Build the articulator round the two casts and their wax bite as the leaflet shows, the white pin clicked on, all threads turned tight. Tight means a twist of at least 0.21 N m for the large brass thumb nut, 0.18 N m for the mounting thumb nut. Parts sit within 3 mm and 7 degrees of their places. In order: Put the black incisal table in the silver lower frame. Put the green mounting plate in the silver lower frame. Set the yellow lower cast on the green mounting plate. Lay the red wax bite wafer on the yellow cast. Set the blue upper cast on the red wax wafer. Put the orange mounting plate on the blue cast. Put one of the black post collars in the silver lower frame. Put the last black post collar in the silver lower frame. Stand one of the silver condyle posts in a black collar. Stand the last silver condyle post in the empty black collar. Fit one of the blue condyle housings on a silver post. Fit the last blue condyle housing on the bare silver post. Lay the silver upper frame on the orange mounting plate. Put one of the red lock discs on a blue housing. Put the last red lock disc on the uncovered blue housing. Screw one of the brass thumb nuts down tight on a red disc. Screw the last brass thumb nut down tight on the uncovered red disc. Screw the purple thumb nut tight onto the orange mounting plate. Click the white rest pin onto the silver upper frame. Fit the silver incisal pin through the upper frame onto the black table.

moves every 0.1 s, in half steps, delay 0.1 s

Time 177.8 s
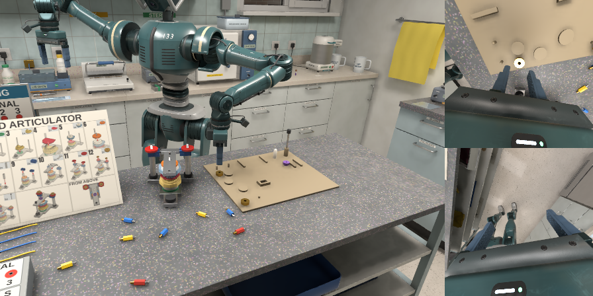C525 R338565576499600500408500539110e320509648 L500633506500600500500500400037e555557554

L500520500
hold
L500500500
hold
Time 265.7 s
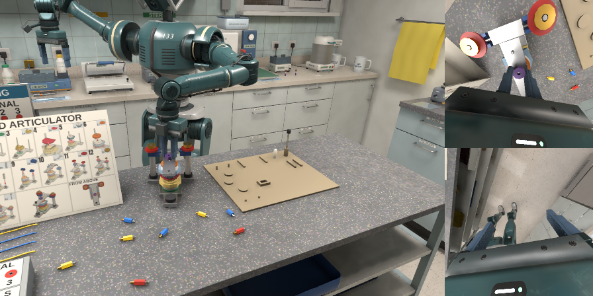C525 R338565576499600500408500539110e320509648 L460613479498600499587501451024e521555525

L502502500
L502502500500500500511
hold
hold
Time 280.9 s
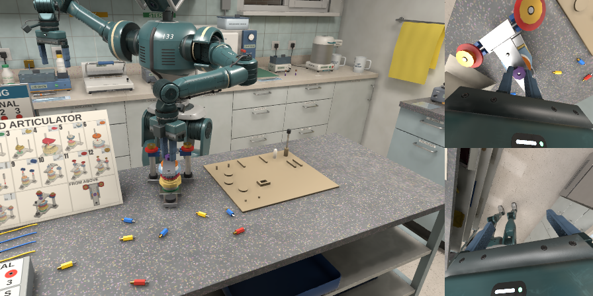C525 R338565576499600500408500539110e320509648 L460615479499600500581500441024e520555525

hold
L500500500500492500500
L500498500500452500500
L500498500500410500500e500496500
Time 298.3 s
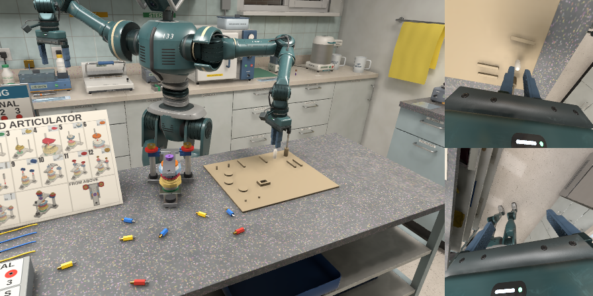C525 R338565576499600500408500539110e320509648 L556633545500600500457500590020e567545612

L500500500
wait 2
L500522498
L503542496e504516485
L503548496e505516483
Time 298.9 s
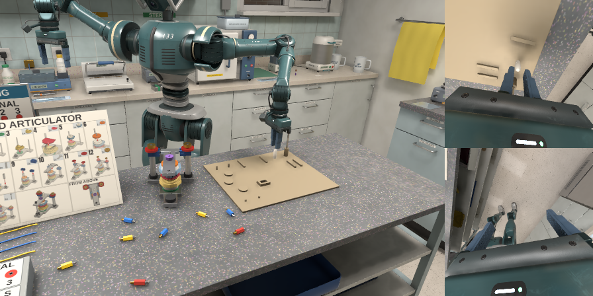C525 R338565576499600500408500539110e320509648 L556635545500600500457500590020e567546611

L500540498
L500522500
L500506500
hold
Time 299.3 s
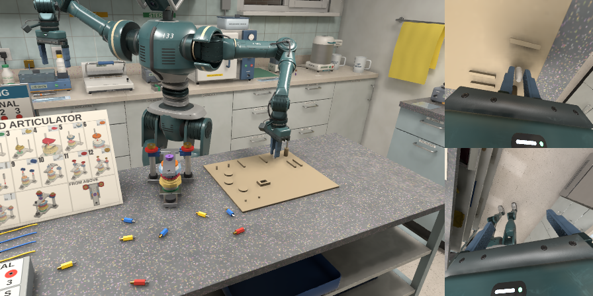C525 R338565576499600500408499539110e320509648 L557643544500600500457500590020e568548607

hold
L500478500
L500454500
L500440500e495486530
L498440500e494494525
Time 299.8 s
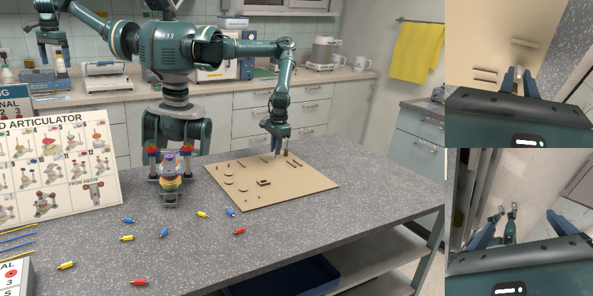C525 R338565576499600500408499539110e320509648 L557638544500600500457500590020e568547610

L500452500
L500468500
L500482500
hold
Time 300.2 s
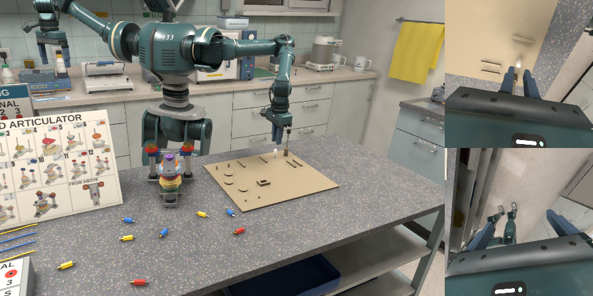C525 R338565576499600500408499539110e320510649 L557628544500600500457500590020e567545614

hold
hold
hold
L500522498
L500544498
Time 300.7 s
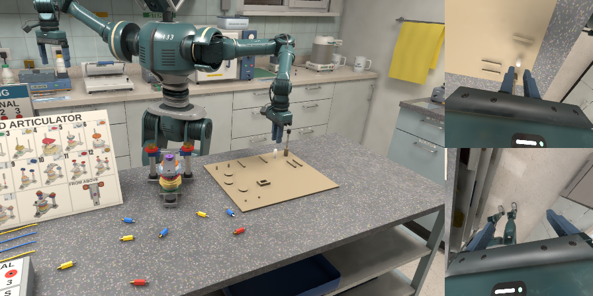C525 R338565576499600500408500539110e320509649 L557629544500600500457500590020e567545613

L500554500
L502554500e505514481
L500550500e505514483
L500542500e504512486
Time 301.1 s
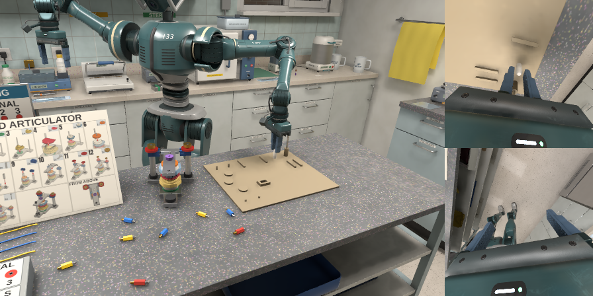C525 R338565576499600500408500539110e320509648 L557639544500600500457500590020e568547610

L500524502e501506492
hold
hold
hold
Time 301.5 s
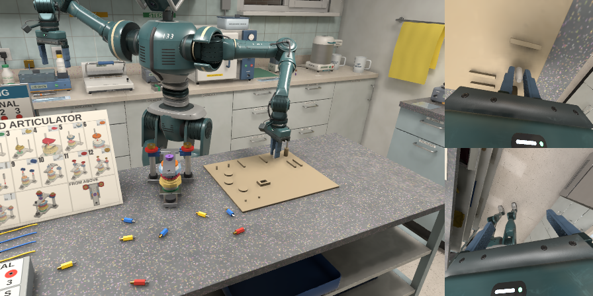C525 R338565576499600500408500539110e320509648 L557643544500600500457500590020e568548607

L500478500
L500454498
L500440500
L498440500e495492530
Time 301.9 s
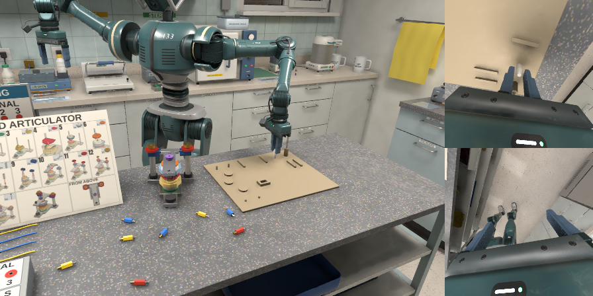C525 R338565576499600500408499539110e320509648 L557637544500600500457500590020e568547609

L500452500
L500466498
L500484500
L500494500
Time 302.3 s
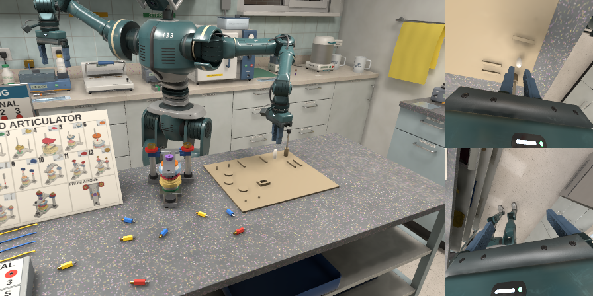C525 R338565576499600500408499539110e320508648 L557628544500600500457500590020e567545614

hold
hold
hold
L500522500498500502500
L500544502
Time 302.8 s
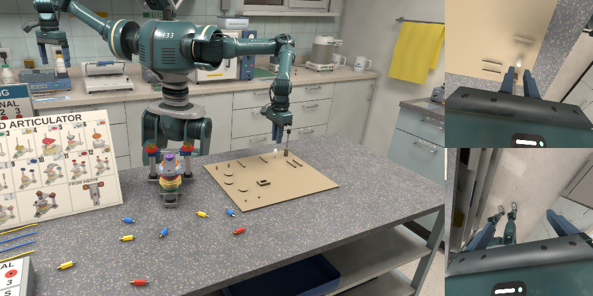C525 R338565576499600500408500539110e320508648 L557628544500600500457500590020e567545614

L502554502
L500554500e505512481
L500550500e503518478
L500540500
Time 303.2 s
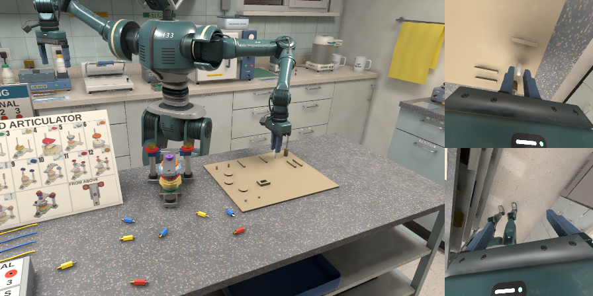C525 R338565576499600500408500539110e320508648 L557639544499600499457500590020e567547610

L500522500500502500500
L500508500
L500502500500500500500
hold
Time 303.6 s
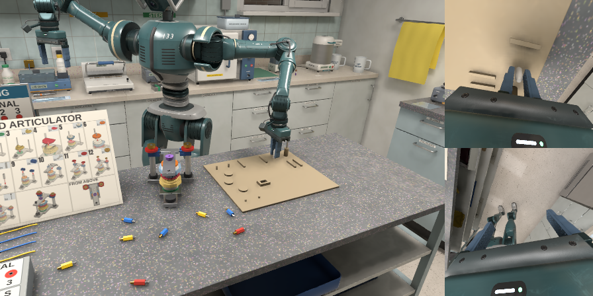C525 R338565576499600500408500539110e320509648 L557644544499600499458500591020e568548608

L500496500
L500476500
L500456500
L500442502e495488530
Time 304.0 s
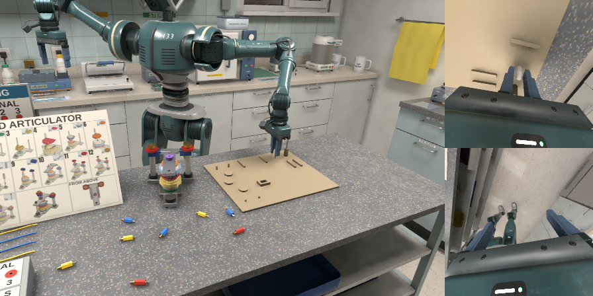C525 R338565576499600500408499539110e320509648 L557640544499600499458500591020e568548609

L500440500e494494527
L500450498
L500468500
L500482500
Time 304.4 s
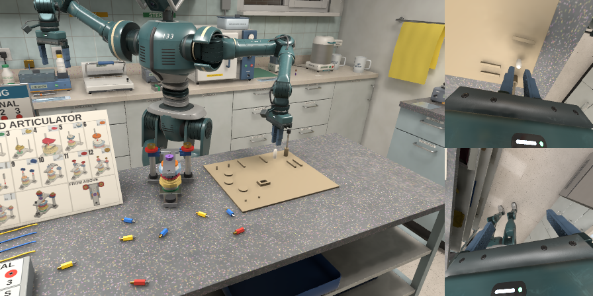C525 R338565576499600500408500539110e320509648 L557628544500600499458500591020e567545614

hold
hold
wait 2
L500522500
L500542500500500498500
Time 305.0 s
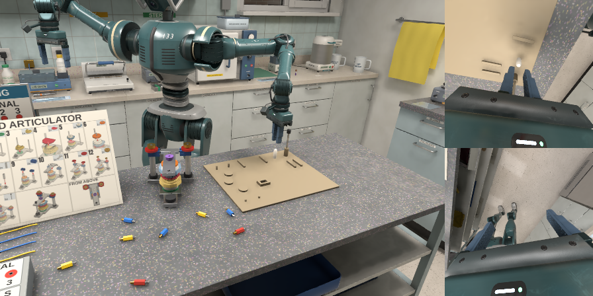C525 R338565576499600500408499539110e320509648 L557628544499600500458500591020e567545615

L500554500
L502554500e505512481
L500548500e503518478
L500540500
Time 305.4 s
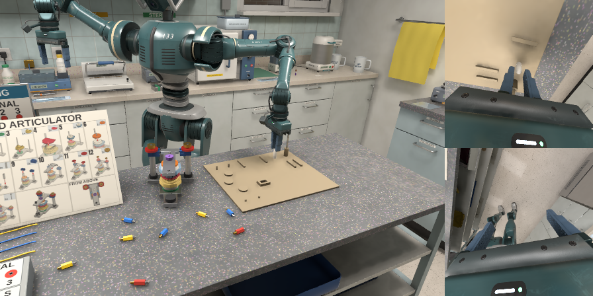C525 R338565576499600500408500539110e320509648 L557639544500600500458500591020e568547609

L500524500
hold
hold
hold
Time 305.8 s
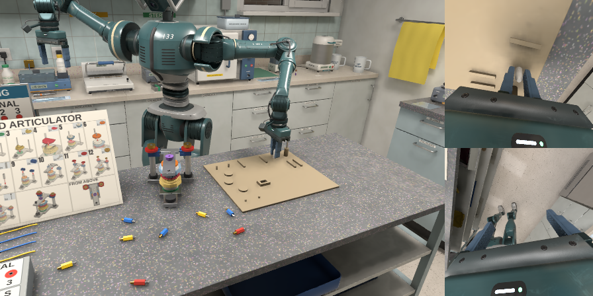C525 R338565576499600500408500539110e320509648 L557643544500600500458500591020e568548608

L500478500
L500454500
L500440502e494490525
L498438500e494494523
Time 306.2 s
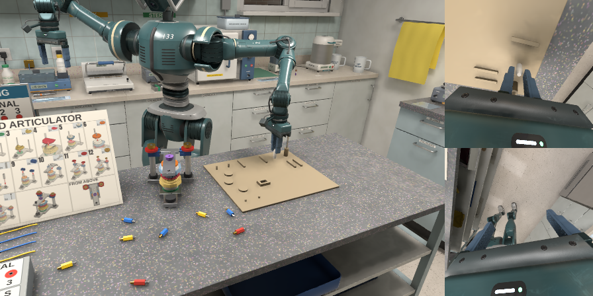C525 R338565576499600500408499539110e320509648 L557637544500600499458501591020e568546610

L500450500
L500466500
L500486500
hold
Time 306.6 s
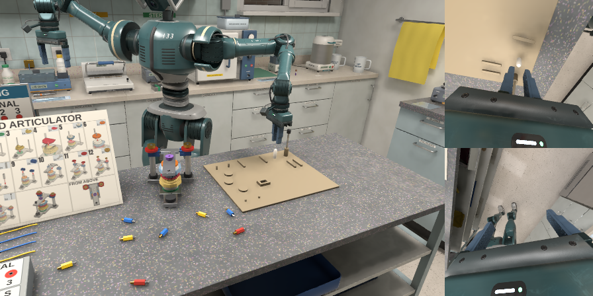C525 R338565576499600500408499539110e320509648 L557628544500600499458501591020e567545614

L500500500
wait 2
L500522500502498500500
L500544498
L500554498e505514479
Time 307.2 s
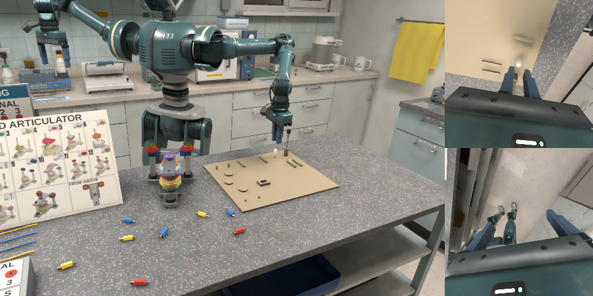C525 R338565576499600500408500539110e320509648 L557629545500600500457500590020e567545613

L500552500e504516485
L500548502
L500540502
L500524500
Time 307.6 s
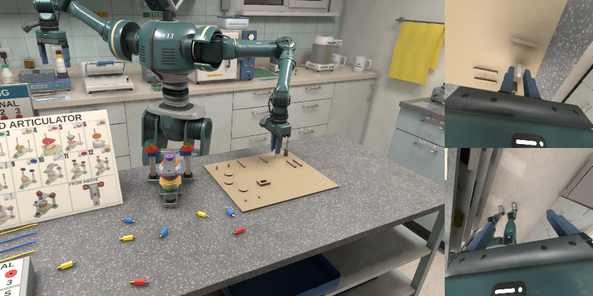C525 R338565576499600500408500539110e320509648 L557640544500600501457500590020e568547609

hold
L500500500
hold
L500496500
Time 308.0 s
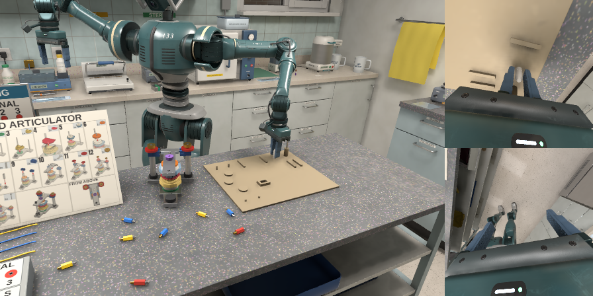C525 R338565576499600500408500539110e320509648 L557643544500600500457500590020e568548607

L500478500
L500456500
L500442500e495488530
L498440500e494496525
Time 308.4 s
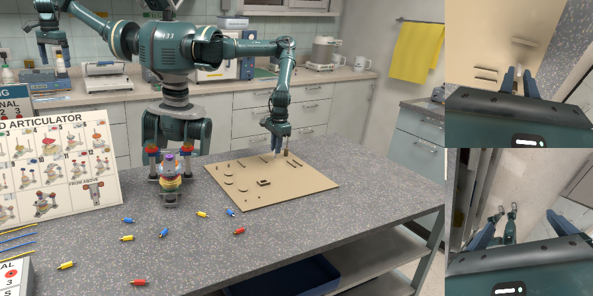C525 R338565576499600500408499539110e320509648 L557637544500600500457500590020e568546609

L500450498
L500466500
L500484500
hold
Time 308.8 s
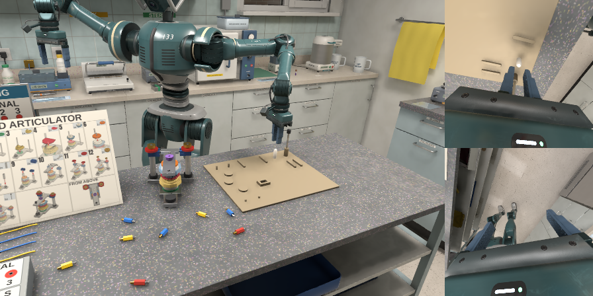C525 R338565576499600500408499539110e320509648 L557628544500600500457500590020e567545614

hold
L500500500
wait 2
L500522500
L500544500498502502500
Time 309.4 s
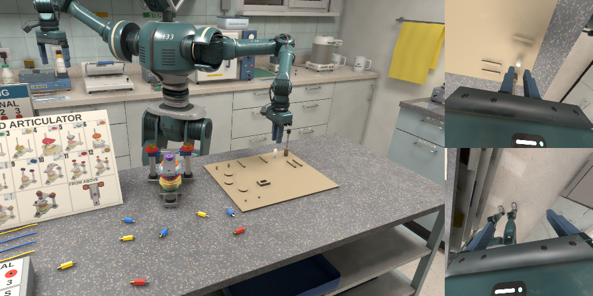C525 R338565576499600500408499539110e320509648 L557628544500600500457500590020e567545614

L500554500
L502552500e505512483
L500548500e505516483
L500542500
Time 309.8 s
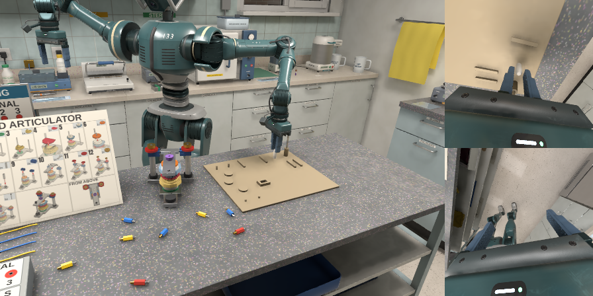C525 R338565576499600500408500539110e320508648 L557640544499600500458500591020e568547609

L500526500
hold
hold
hold
L500500502500500500480
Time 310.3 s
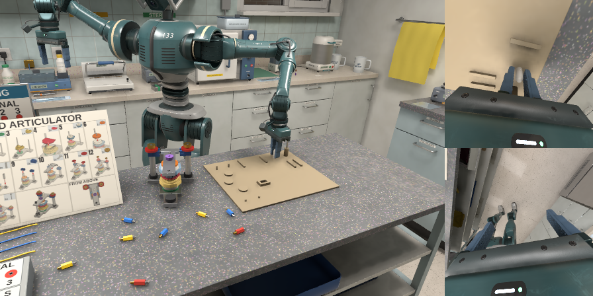C525 R338565576499600500408500539110e320508648 L557643544499600499458500591020e568548608

hold
L500500500
hold
hold
